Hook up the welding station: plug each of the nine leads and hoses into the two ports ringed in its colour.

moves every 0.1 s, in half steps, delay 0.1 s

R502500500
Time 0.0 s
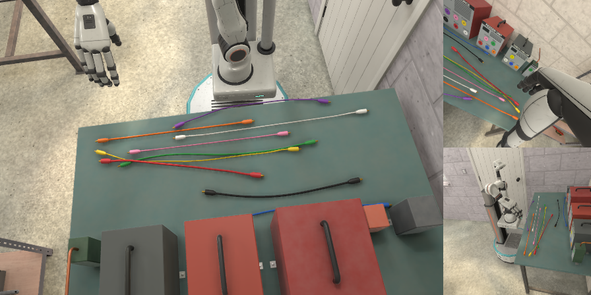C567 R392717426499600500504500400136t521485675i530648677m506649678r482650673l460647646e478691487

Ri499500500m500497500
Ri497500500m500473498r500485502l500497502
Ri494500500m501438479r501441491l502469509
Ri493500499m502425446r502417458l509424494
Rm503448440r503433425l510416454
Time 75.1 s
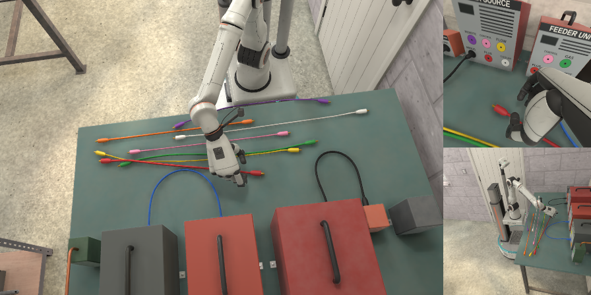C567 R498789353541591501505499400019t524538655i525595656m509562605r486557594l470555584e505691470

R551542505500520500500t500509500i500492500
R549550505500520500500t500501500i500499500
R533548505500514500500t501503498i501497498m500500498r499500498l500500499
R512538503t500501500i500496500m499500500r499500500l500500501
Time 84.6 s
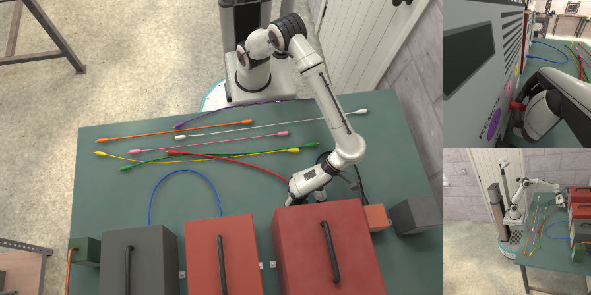C567 R549793312503584446400500495005t523548655i525585657m509564589r486561579l469559572e533705437

Rt500499499i500501499
R498496502t500498499i500501499
Rt500495500i499505499m500499502r500499502l500499502
Rt501495501i499507500m500499508l500500504
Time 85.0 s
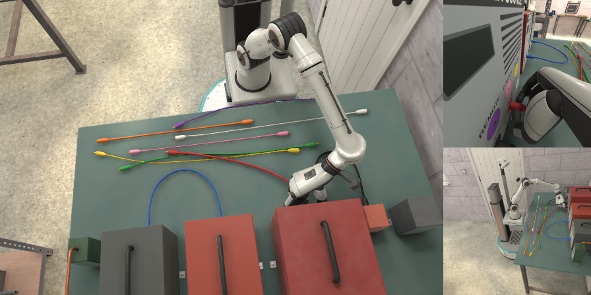C567 R549792312503584446400500495008t523546654i525587656m509564589r486561579l469559572e533705437

Rt501496501i499505500m500497511r500497508l501497507
Ri500501500m500499510r500498505l501499504
R498496502t501499500m500500507r500496506l501498506
R495482511500504500500r500497505l501498504
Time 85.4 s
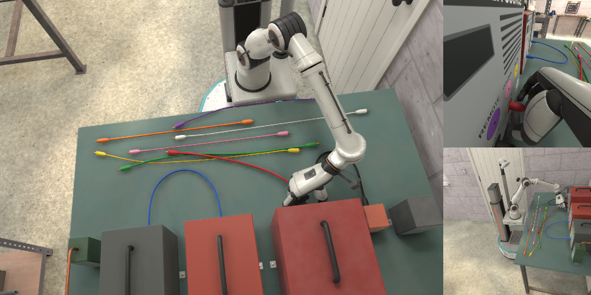C567 R549792312503584446400500495015t524541655i524592656m509562603r486557587l469557580e533705438

R490464521500508500500m500500503l501498504
R467456535502516500500r500500503l501500502
R442462546502526500500t500498500i500502500r500501502l500500502
R424474548502532500500r500501502
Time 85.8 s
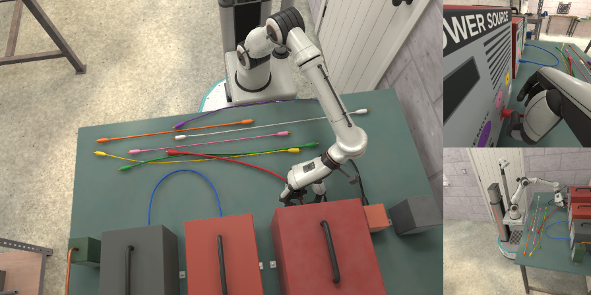C567 R542784319497584446400500507015t524541655i524593656m509562605r486556592l470555584e531702442

R416486547504536500500r500501502
R416494545504538500500t500499500l501500500
R418498542504538500500
R418500542504538500500
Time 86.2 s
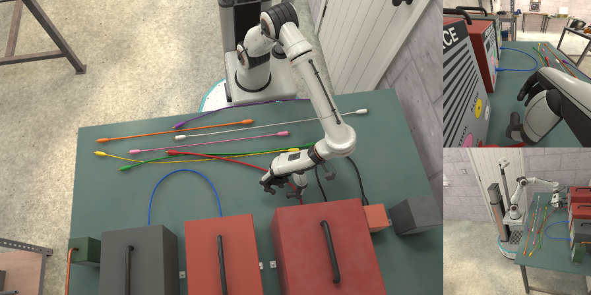C567 R524782328484585451405501532018t524539655i524594656m509562605r486557594l470555585e526700444

R418500542504538500500
R420498542504540500500
R420498542504540500500
R422500540504538500500
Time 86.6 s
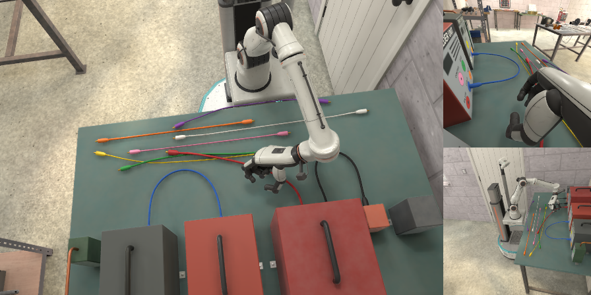C567 R509782337474587457416502555018t524539655i524594656m509562605r486557594l470555585e523700443

R420500542504538500500
R420500542502538500500
R420500542502538500500
R420500542504540500500
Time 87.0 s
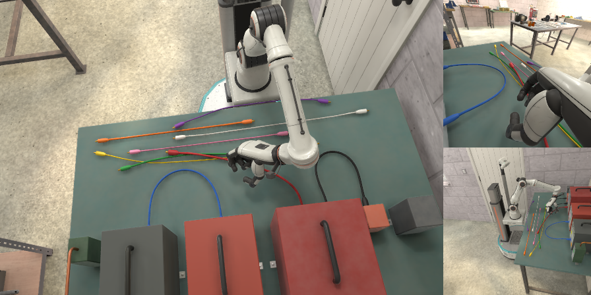C567 R491783346465588467434502575018t524539655i524594656m509562605r486557594l470555585e519700442

R422500540504538500500
R422502540502538500500
R422500540502538498500
R422500540502538498500
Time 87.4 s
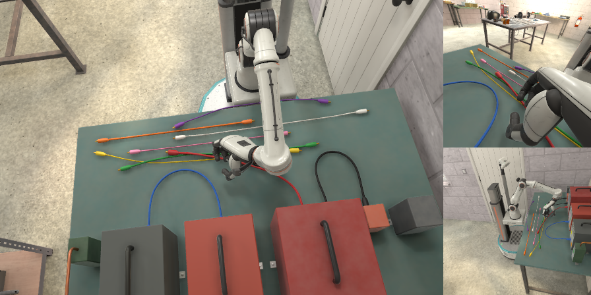C567 R474783355458589479458501591018t524539655i524594656m509562605r486557594l470555585e513700440

R420500540502536498500
R418500540502536500500
R418498542502536500500
R418498542502536498500
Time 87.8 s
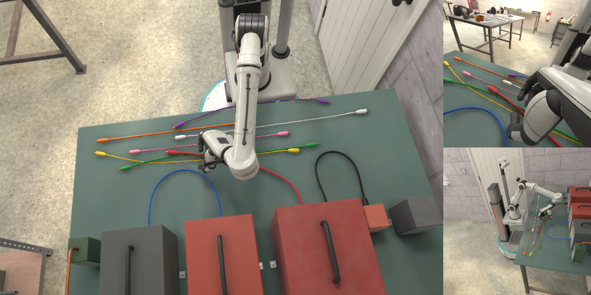C567 R456783365456590492485501599018t524539655i524594656m509562605r486557594l470555585e506702437

R420498540500536498500
R431508535500530500500
R445518530500524500500
R468526519500516500500
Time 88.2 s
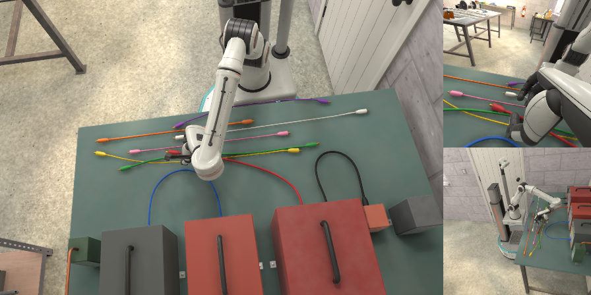C567 R440784373458591503509501600018t524539655i524594656m509562605r486557594l470555585e497704434

R487528509500508500500
R500516502500502502500
R502504502
hold
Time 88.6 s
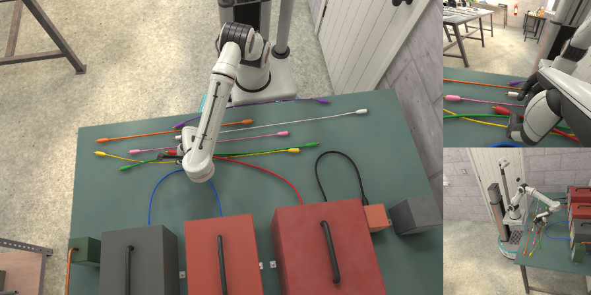C567 R437789375458590506515501599018t524539655i524594656m509562605r486557594l470555585e494706432

hold
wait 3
R502498502
hold
R502500502
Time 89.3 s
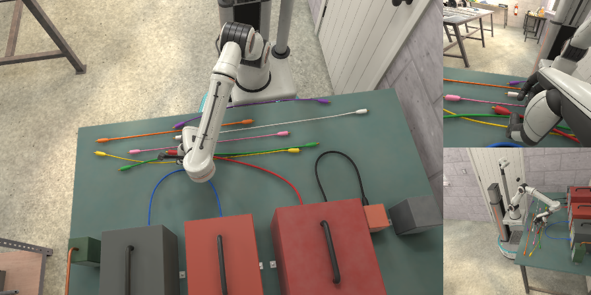C567 R437789375458590505515501599018t524539655i524594656m509562605r486557594l470555585e494706433

hold
hold
R482510504500498500500
R463526508500494500500t500503500i500497500
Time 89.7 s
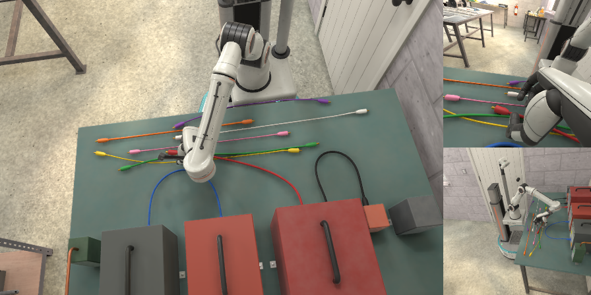C567 R437789375458590505515501599018t524539655i524594656m509562605r486557594l470555585e495706432

R451542511500492500500t500506500i501492500
R455548509500494500500t500505500i500495500
R471544507500496500500i500495500
R488536505t500501500i500496500
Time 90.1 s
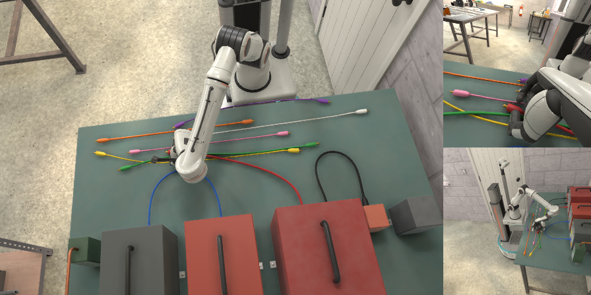C567 R426800376458591504510500599010t524544655i525588657m509562605r486557594l470555585e490708430

R500518502t500502500
Rt500498501i500499500
Rt499501500i500496498m500500499r500501499l500500499
Rt499506499i501492497m500500496r500500496l500500497
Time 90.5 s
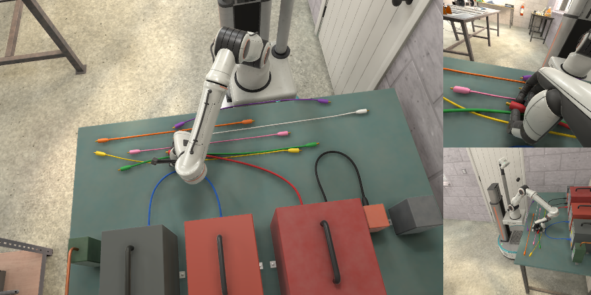C567 R426802376457590503510501600007t526545653i525586657m509562605r486557594l470555585e490709430

Rt500510497i502489495m500499495r500500496l501500496
Rt500511496i502489495m500500495r500500496l501501496
R500504504500500500500t500511497m500500495r500500496l501501496
Rm500500496r500500496l501501496
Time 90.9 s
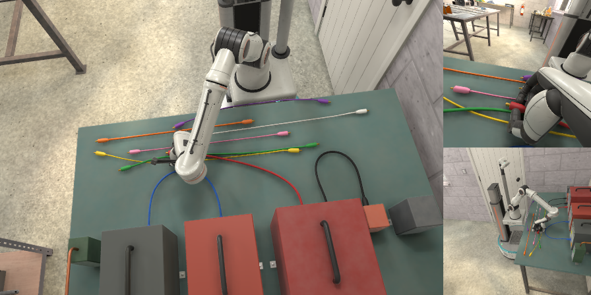C567 R426802376457590503510501600004t525547653i526582655m509561599r486557589l470556580e490709430

Rm500500496r500501496l501501497
Rt501511496m500500496r499501496l500501497
Rm500500496r499501496l500501497
R500492504502498500500m500501496l500501497
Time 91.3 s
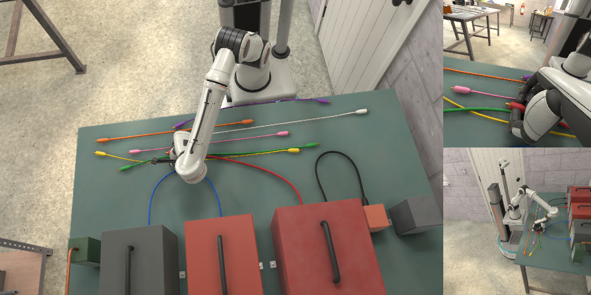C567 R426802376457590503510501600003t525547653i526582655m510561594r486557583l470557576e490708430

R502472504502496500500i502490496r500502497l500501498
R506444497500488502500i502489495m500502498l500501498
R517422488500478502500
R526418483500472502500m500501499r499502499l500501499
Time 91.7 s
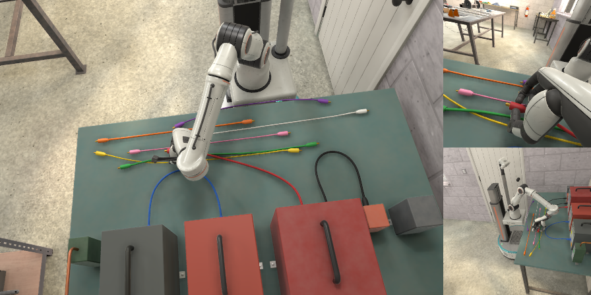C567 R428792375457590499500501600004t525547654i526582656m509563590r486559580l469559572e494705435

R532426479500468502500
R536440474500466504500
R541458470500464504500
R543476468498464502500
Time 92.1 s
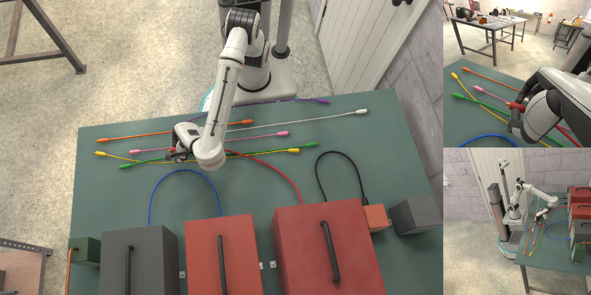C567 R436779369457589488474500597004t525547654i526582656m509564589r485561579l469560572e501699442

R545486467498464502500
R545496467498464502500
R547504467498464502500
R549508467498464502500
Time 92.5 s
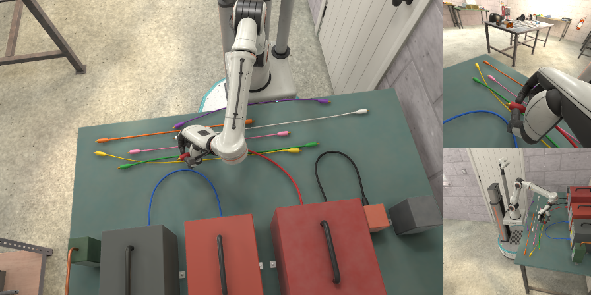C567 R446778360460588476449500586004t525547654i526582656m509564589r485561579l469560572e506697448

R549512465498464502500
R549516463498464500500
R549518465498464500500
R549516465496464500500
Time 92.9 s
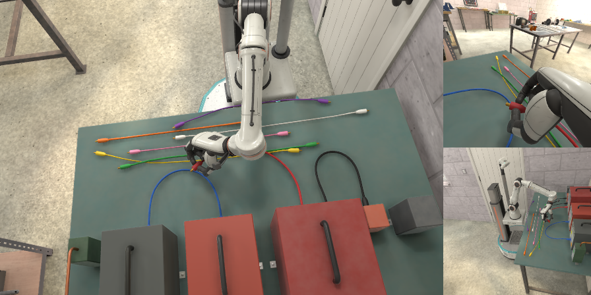C567 R455781352465588467430499572004t525547654i526582656m509564589r485561579l469560572e508696451

R549514465496464500500
R549516463498464500500
R549516463498464500500
R549516463496464498500
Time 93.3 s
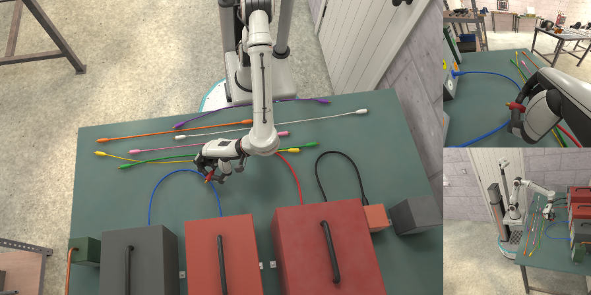C567 R467784343474587457414499550004t525547654i526582656m509564589r485561579l469560572e511695454

R549514465496464498500
R549512463496462498500
R548512461496464498500
R550510459498464498500
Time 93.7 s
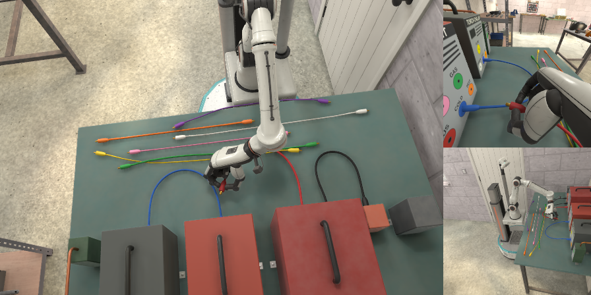C567 R479788334487586450403499525004t525547654i526582656m509564589r485561579l469560572e512694456

R554506454498464500500
R545510451496470500500
R533520448496476498500
R518524456498484498500
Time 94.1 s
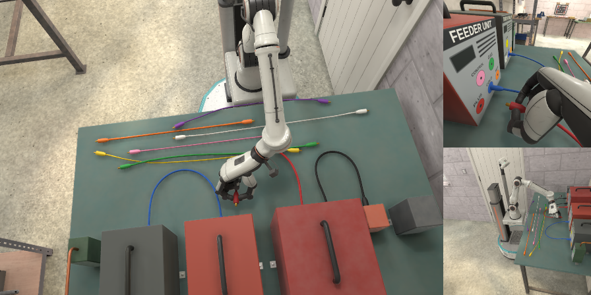C567 R491791322500585447400499499004t525547654i526582656m509564589r485561579l469560572e513695453

R507520467498492498500
R500514480
hold
R496498500
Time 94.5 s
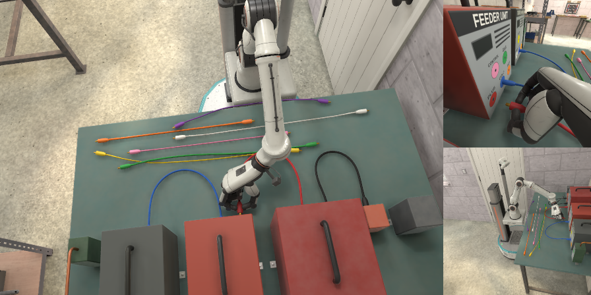C567 R492795317502585447400500495004t525547654i526582656m509564589r485561579l469560572e513696448

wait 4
R498498502
hold
hold
hold
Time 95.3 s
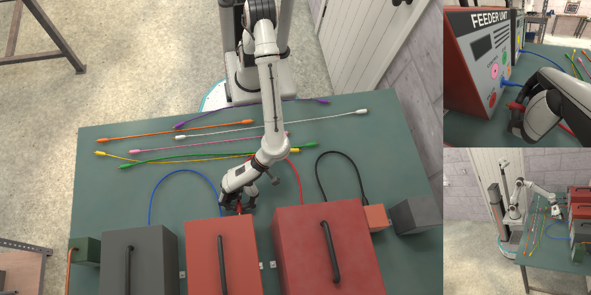C567 R492795317502584446400500495004t525547654i526582656m509564589r485561579l469560572e513696448

R500494484500498500500
R503490466500496500500
R505492465500496500500
R503496474
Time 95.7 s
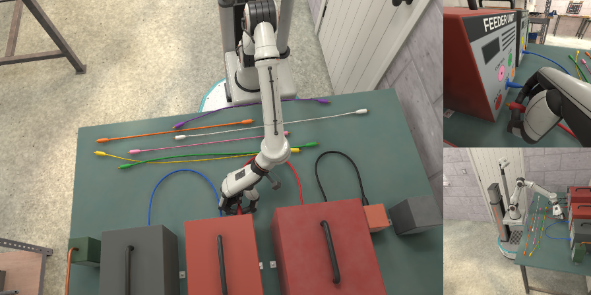C567 R492794312503585447400500493004t525547654i526582656m509564589r485561579l469560572e513697446

R502496484
R501496492
R500496496498500500500
R500498496
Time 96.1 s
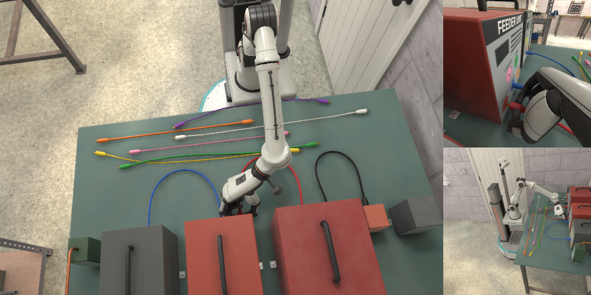C567 R493793309503585447400500493004t525547654i526582656m509564589r485561579l469560572e514699443

R499498494
R502498496
R502496496
R502496496
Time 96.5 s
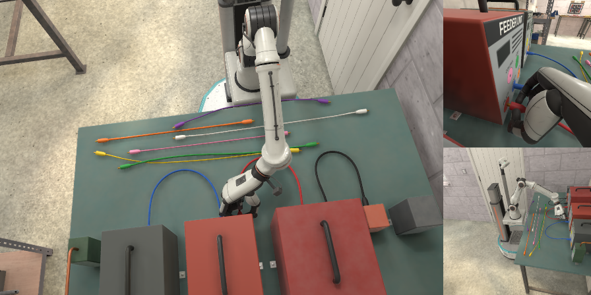C567 R493793308503584446400500493004t524547654i526582656m509564589r485561579l469560572e514699442

R502494496
R502490496
hold
hold
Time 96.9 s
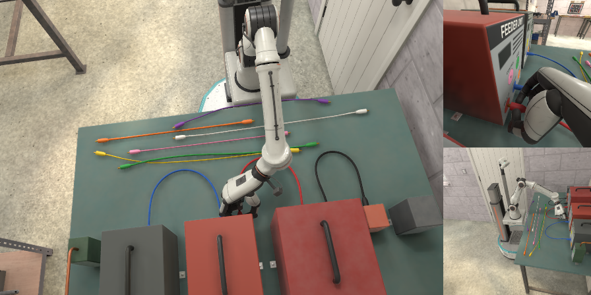C567 R493792307503584446400500493004t524547654i526582656m509564589r485561579l469560572e514699442

hold
R503496492t503515494i503486493
R503496488t503516493i503485492
R505496485t504517493i503484492
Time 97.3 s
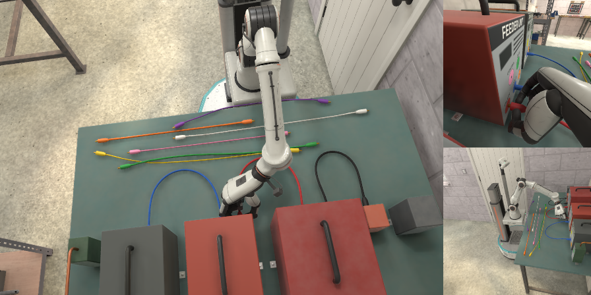C567 R493792307503584446400500493004t524548654i526582656m509564589r485561579l469560572e514699442

R505496485
R506496483
R506496481
R506496481t504517493
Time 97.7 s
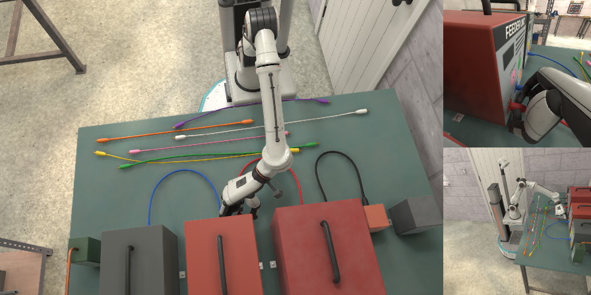C567 R493792306503584446400500494004t522548653i526582656m509564589r485561579l469560572e514700441

hold
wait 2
R503496494
R502496498
R500498502
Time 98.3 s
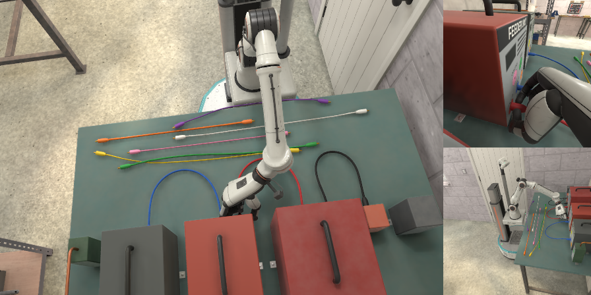C567 R493792305503584446400500494004t523548654i526582656m509564589r485561579l469560572e514700440

R501498506
hold
hold
R500496504t501513495i502487494
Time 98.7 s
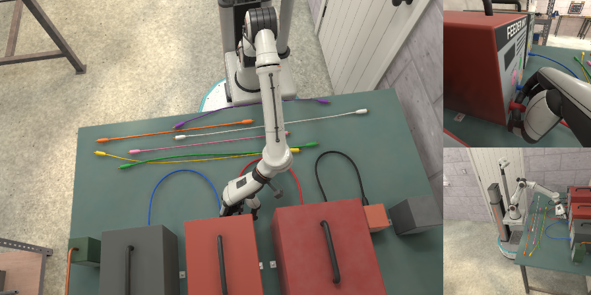C567 R493792305503584446400499493003t524548654i526582657m509564589r485561579l469560572e514700441

Rt501504498i501495498
Rt500499500i500501500
R500496502t500499500
Rt500498499i500502499
Rt500498499i500502499
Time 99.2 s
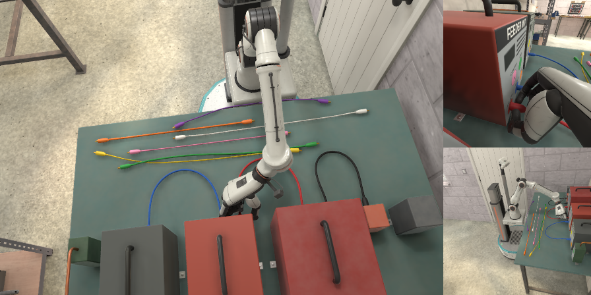C567 R493792305503584446400499493006t524547655i525584657m509564589r485561579l469560572e514700441

Rt500495500i499506500m500499502r500499502l500499502
Rt500495500i499507500m500499508r501496505
Rm500497510r500498508l501497507
Rm499499510r500499506l502496506
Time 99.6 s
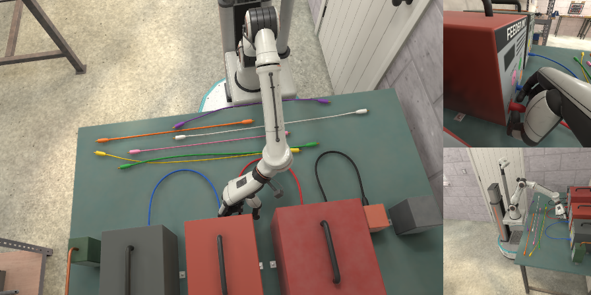C567 R493792306503584446400500493014t524542654i525591657m510562595r486558583l468559574e514700441

Rt501500501m499500507r500500503l501498507
R497484510500502500500t500498501i499503500m500501505r500500503l501499506
R492466523500504500500r500500503l500501504
R472458537500510500500t500498500r500500503l501500502
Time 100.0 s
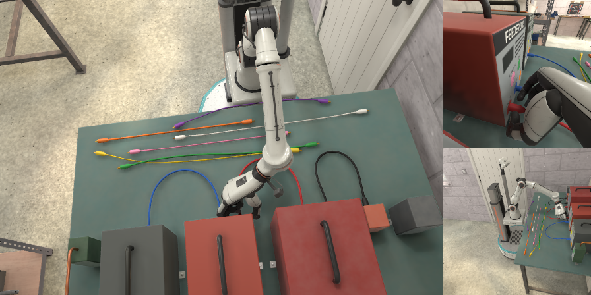C567 R493788308502584446400499494018t524539655i524595657m509562605r486558590l470555584e514698444

R448464547502518500500r500500503
R429476555504524500500r500500503
R417486557502528500500
R411492557502530500500
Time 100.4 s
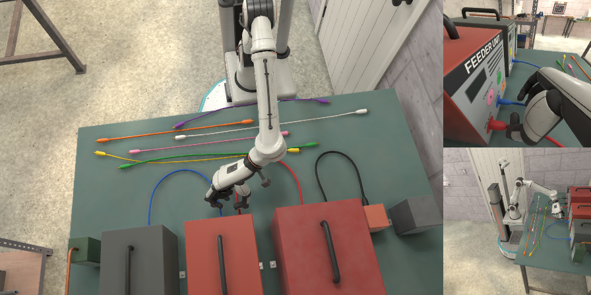C567 R481783317496585447400500508019t524538655i524595657m509562605r486557593l470555584e512696449

R411496557504530500500
R411498557504532500500
R411498557504532500500
R411498557504532500500
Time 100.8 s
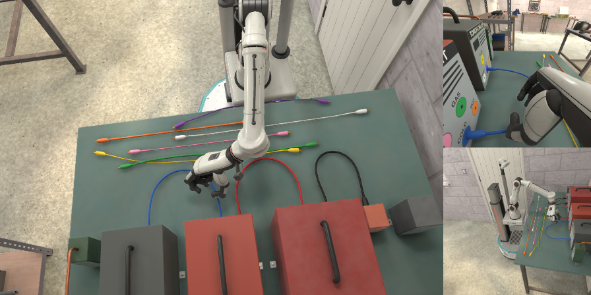C567 R461782330485586451405501530019t524538655i524595657m509562605r486557594l470555584e509695452

R411498557504532502500
R409500557502534502500
R409502557502534500500
R411500555504534500500
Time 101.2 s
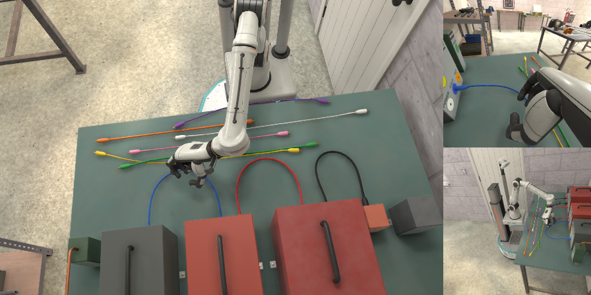C567 R441782342475587457414501552019t524538655i524595657m509562605r486557594l470555584e506695453

R413500555504532500500
R411500557504532500500
R411500557502532500500
R411500555502534500500
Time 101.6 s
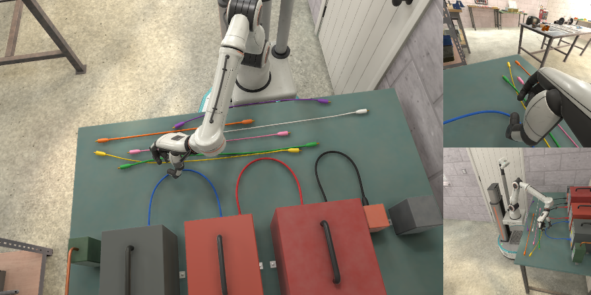C567 R421783355467588465429501570019t524538655i524595657m509562605r486557594l470555584e501696451

R413500555502534500500
R411500555504532500500
R411500555502532500500
R413500555502532500500
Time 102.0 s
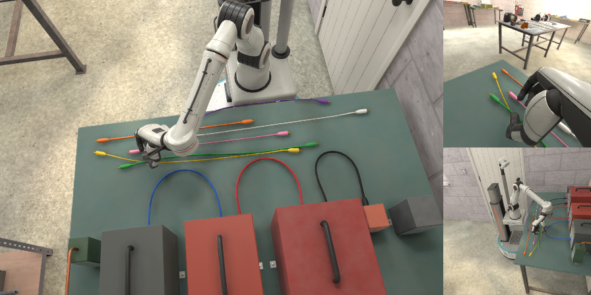C567 R399783369461589476450501587019t524538655i524595657m509562605r486557594l470555584e491700445

R413500555502532500500
R411500555502532500500
R411498555502530500500
R413500555502528500500
